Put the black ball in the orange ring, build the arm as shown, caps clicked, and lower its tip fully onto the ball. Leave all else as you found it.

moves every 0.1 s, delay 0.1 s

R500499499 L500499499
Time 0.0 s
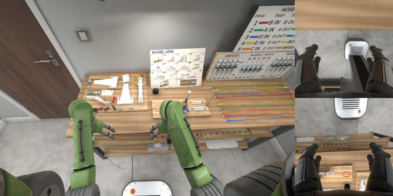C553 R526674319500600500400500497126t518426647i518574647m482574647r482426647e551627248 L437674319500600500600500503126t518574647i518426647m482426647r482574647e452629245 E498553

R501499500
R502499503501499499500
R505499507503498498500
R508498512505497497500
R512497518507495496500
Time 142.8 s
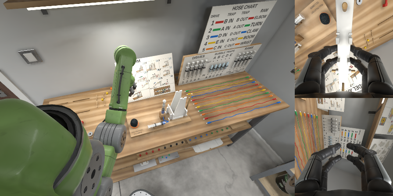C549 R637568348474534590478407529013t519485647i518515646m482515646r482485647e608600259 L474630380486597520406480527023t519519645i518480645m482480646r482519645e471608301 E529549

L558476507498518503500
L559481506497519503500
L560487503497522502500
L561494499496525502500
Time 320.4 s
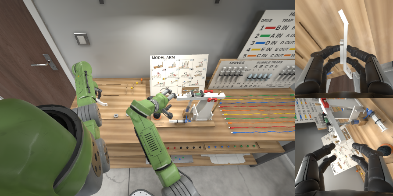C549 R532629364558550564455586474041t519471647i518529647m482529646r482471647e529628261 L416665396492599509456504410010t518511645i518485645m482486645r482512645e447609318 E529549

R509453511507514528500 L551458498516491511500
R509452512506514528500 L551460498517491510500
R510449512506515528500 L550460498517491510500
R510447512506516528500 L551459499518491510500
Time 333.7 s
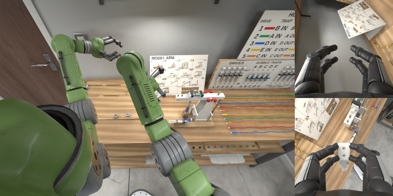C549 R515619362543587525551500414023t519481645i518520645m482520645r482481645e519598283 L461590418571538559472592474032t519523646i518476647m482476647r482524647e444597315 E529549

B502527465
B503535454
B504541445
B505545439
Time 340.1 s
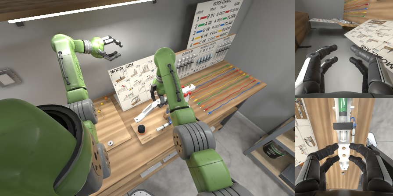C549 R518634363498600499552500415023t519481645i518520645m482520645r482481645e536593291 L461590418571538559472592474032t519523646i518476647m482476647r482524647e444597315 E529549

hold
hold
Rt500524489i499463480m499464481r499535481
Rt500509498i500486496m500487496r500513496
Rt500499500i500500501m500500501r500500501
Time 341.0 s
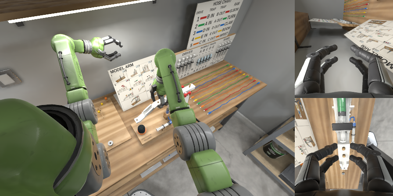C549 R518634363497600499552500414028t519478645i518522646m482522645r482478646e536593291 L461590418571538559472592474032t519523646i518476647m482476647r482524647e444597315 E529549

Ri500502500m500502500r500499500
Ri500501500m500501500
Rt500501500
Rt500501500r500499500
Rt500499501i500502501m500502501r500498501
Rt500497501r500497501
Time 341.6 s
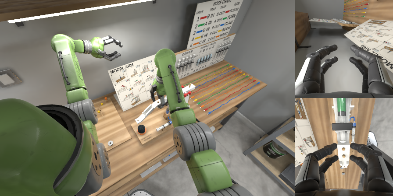C549 R518634363497600499552500414031t519477645i518524645m482524645r482477645e536593291 L461590418571538559472592474032t519523646i518476647m482476647r482524647e444597315 E529549

Rm500502501
Ri500501500
Rt499498500i500501500m500501500r500499500
Rm500501500
Rm500501500
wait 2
R501482497500504501500t500495500i500506500m500505500r500495500
R501466496499510503500
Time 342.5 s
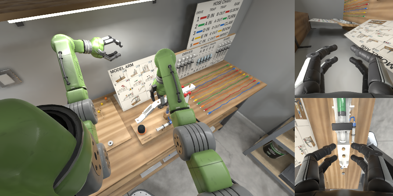C549 R518634363497600499552500414037t518473646i518526646m482526646r482474646e536593291 L461590418571538559472592474032t519523646i518476647m482476647r482524647e444597315 E529549

R501468494499520507500
R500481492498528509500i500502500m500502500r500498500
R499489491496531510500
R499491492494532511500
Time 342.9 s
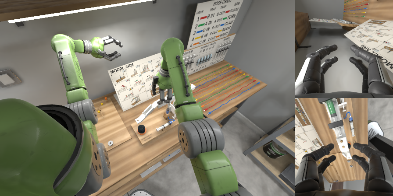C549 R518623361488599499526502403048t518468646i518532646m482531646r482469646e539586289 L461590418572538559472592474032t519523646i518476647m482476647r482524647e444597315 E529549

R500493492493532511500
R500494491492531510500
R500495491491531510500
R500496491490531510500e510494490 Le500501501
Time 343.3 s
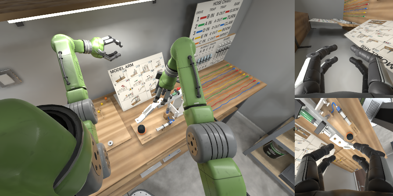C549 R516620358473596499478493403048t518468646i518532646m482531646r482469646e543583285 L461590418571538559472592474032t519523646i518476647m482476647r482524647e444597315 E529549

R501497490489530510500e510500492
R502498490488530510500e510505492
R502500490487529510500e510507492
R503499491486529510500e510506491 Le500500501
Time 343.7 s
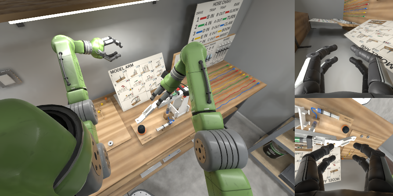C549 R516619355459591501439473425048t518468646i518532646m482531646r482469646e548584280 L461591418571538559472592474032t519523646i518476647m482476647r482524647e444598316 E529549

R503501490485529510500e509510491
R504502490485529510500e509511490
R504503490484528510500
R504503490483527510500e508509488
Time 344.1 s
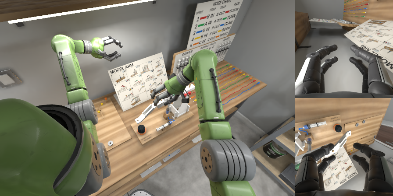C549 R517619351446584503420450466048t518468646i518532646m482531646r482469646e552588275 L461591418571538559472592474032t519523646i518476647m482476647r482524647e444598316 E529549

R505505489483527510500e508512488 Le500498501
R505506490482527511500
R505506491481526511500
R505507490481525511500e506513487 Le500499501
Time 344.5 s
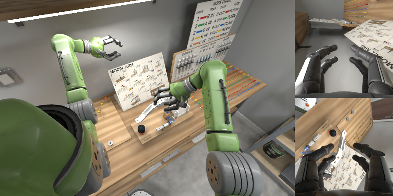C549 R518621348436576507425435514048t518468646i518532646m482531646r482469646e555592269 L461590418572538559472592474032t519523646i518476647m482476647r482524647e444597316 E529549

R506507491481525511500e506516487 Le500498501
R506508491480525511500
R506507492480524512500
R506508492480524513500
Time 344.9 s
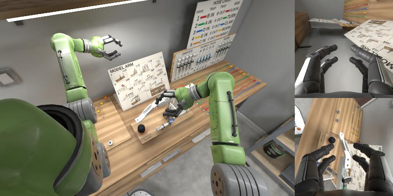C549 R520623345427568512450436559048t518468646i518532646m482531646r482469646e557597262 L461589418572538559472592474032t519523646i518476647m482476647r482524647e444596316 E529549

R506509493479523513500
R505509494479522513500
R505508495479522514500
R506508495479522514500
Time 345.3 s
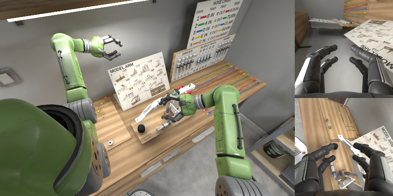C549 R523626343421558519488454588048t518468646i518532646m482531646r482469646e559599255 L461589418571538559472592474032t519523646i518476647m482476647r482524647e444596316 E529549

R505508495478521515500
R505508496478520516500
R505508498478519516500
R505507499478519517500
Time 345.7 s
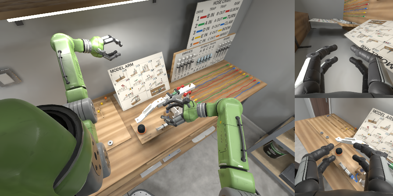C549 R525630342417548528525487596048t518468646i518532646m482531646r482469646e559602249 L461589418571538559472592474032t519523646i518476647m482476647r482524647e444596316 E529549

R504507499478518518500
R503507500478517519500
R503506501478516519500
R504506502478515520500
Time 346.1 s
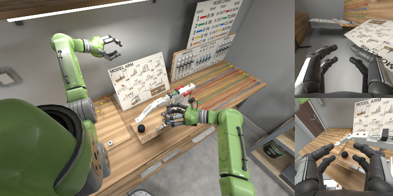C549 R526633343414536537548529583048t518468646i518532646m482531646r482469646e560605245 L461589418571538559472592474032t519523646i518476647m482476647r482524647e444596316 E529549

R503505503477514521500
R503505503477513521500
R503504504478512522500
R502504505478511523500
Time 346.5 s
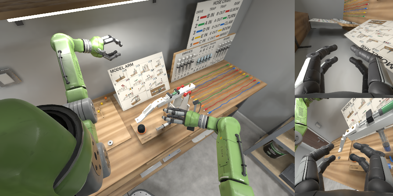C549 R527635345414524545548569555048t518468646i518532646m482531646r482469646e560606244 L461589418571538559472592474032t519523646i518476647m482476647r482524647e444596316 E529549

R502504506478510523500
R502504506479508524500
R501503506480506523500
R501503505482505521500
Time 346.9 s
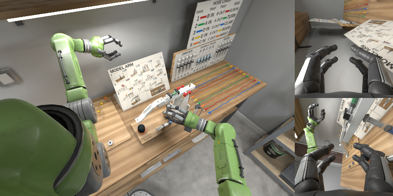C549 R528637348415510552523595521048t518468646i518532646m482531646r482469646e560608245 L461589418571538559472592474032t519523646i518476647m482476647r482524647e444596316 E529549

R501502503489504514500
R501500500495502507500
R500499499
hold
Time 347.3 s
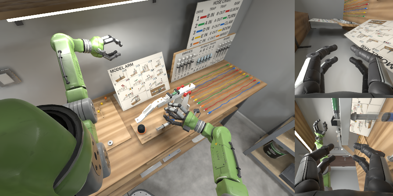C549 R528637350417501555502600501048t518468646i518532646m482531646r482469646e561609246 L461589418571538559472592474032t519523646i518476647m482476647r482524647e444596316 E529549

R500500498500500500500
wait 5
R500499499
hold
hold
hold
R488499507
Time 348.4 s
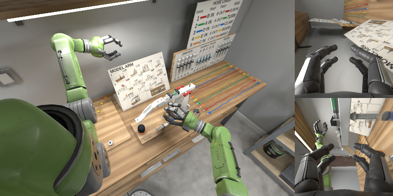C549 R528638350417501555502600501048t518468646i518532646m482531646r482469646e561609247 L461589418571538559472592474032t519523646i518476647m482476647r482524647e444596316 E529549

R477498515500500501500
R475498516
R480499513
R489499506
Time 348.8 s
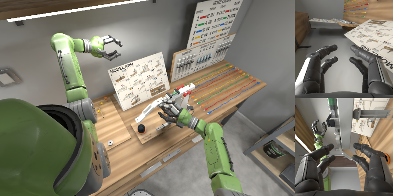C549 R521637356416500555501600501048t518468646i518532646m482531646r482469646e559609251 L461589418571538559472592474032t519523646i518476647m482476647r482524647e444596316 E529549

hold
hold
hold
hold
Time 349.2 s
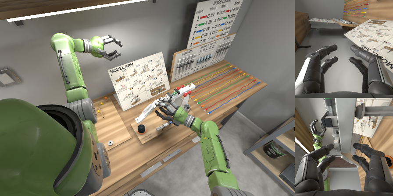C549 R518637357416500555501600501048t518468646i518532646m482531646r482469646e558609252 L461589418571538559472592474032t519523646i518476647m482476647r482524647e444596316 E529549

R500499500
Rt500505500i500495500m500495500r500505500
Rt500510500i500489500m500489500r500511500
Rt500511500i500488500m500488500r500512500
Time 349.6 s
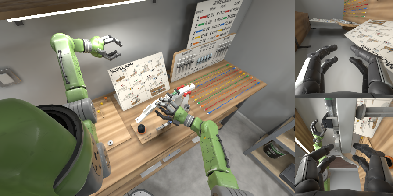C549 R518637358416500555501600501046t518469646i518531646m482531646r482469646e558609252 L461589418571538559472592474032t519523646i518476647m482476647r482524647e444596316 E529549

Rt500502500i500496499m500495499r500505499
Rt500512496i500480493m500482493r500519493
Rt500524489i500464482m500467483r500533483
Rt500534482i500454471m500459473r500541473
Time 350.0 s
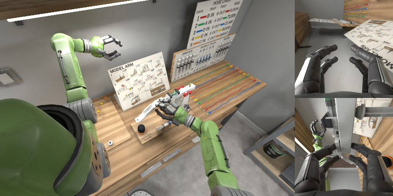C549 R518637358417500555501600501030t518477646i518523646m482518645r482482645e558609252 L461589418571538559472592474032t519523646i518476647m482476647r482524647e444596316 E529549

Rt500531483i500453470m500472481r500532479
Rt500528485m500482489r500530481
Rt500527486i500455474m500484490r500529482
Rt500526486
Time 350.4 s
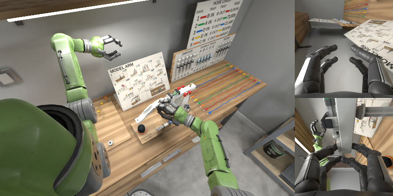C549 R518637358417500555501600501026t518482644i518523646m482499637r482489642e558609252 L461589418571538559472592474032t519523646i518476647m482476647r482524647e444596316 E529549

Rt500525487i500456475m500485490r500528483
Ri500457476m500485491r500527484
Rt500524488m500486491
hold
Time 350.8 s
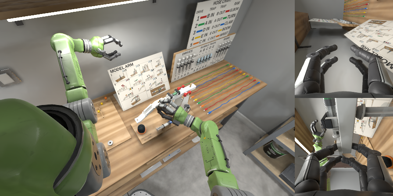C549 R518637358416500555501600501026t519482644i518523646m482499637r482489642e558609252 L461589418571538559472592474032t519523646i518476647m482476647r482524647e444596316 E529549

Rt500513495i500476491m500493496r500514493
Rt499500500i500499500m500499500r500501500
Rt500499500i500501500m500501500r500499500
Rt500499500i500501500m500502500r500499500
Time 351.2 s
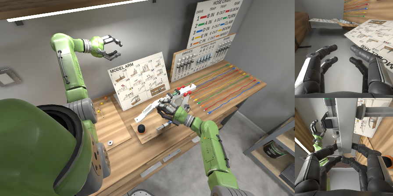C549 R518637358416500555501600501027t519481645i518524646m482499637r482488643e558609252 L461589418571538559472592474032t519523646i518476647m482476647r482524647e444596316 E529549

Rt500499500i500502500m500502500r500498500
Rt500498500i500502500m500503501r500498500
Rt500492500i500506500m500516505r500489501
Rt500492501m500522507r500487502
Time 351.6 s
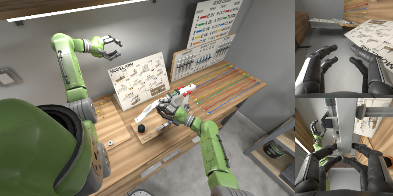C549 R518637358417500555501600501033t518478645i518527646m482502638r482486643e558609252 L461589418571538559472592474032t519523646i518476647m482476647r482524647e444596316 E529549

Rt500495501i500503500m500521506r500488502
Ri500499500m500515504r500493502
Rt500500501r500496502
Rm500505502r500498501
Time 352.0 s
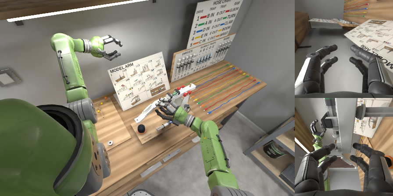C549 R518637358417500555501600501043t518471646i518530646m482525645r482473646e558609252 L461589418571538559472592474032t519523646i518476647m482476647r482524647e444596316 E529549

hold
hold
R511499491m500501500e502505493 L491516485488494505500t500498501i500503500m500502500r500498500
R520499485r500499500e504511486 L482533472476487511500t500495499i500508498m500508498r500492498
R520499484 L478538466473484513500t500498500i500502500m500502500r500498500
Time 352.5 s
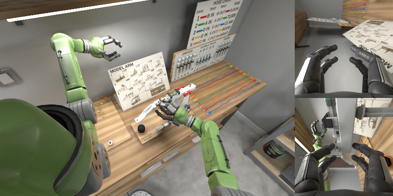C549 R520637357417501555501600501042t518471647i518529646m482529647r482471647e559610250 L459593416568544558471590466031t519523647i518476647m482476647r482523647e444596314 E529549

R516498487 L476537467474482513500
R510498492e502499499 L472539470474481513500e507502491
R505500496 L469541472474479513500i500499500m500499500e505504496
R503501498 L466541475475478513500
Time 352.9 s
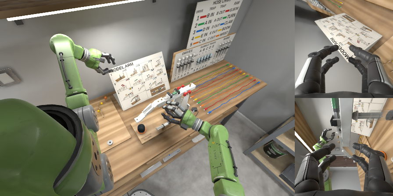C549 R526636352417500555501600501042t518471647i518529646m482529647r482471647e559611247 L448610403543576550471563428026t519521646i518479647m482479647r482521647e447596308 E529549

L464542476477477513500
L463543477478476514500
L464544479479475515500
L467547482481475516500
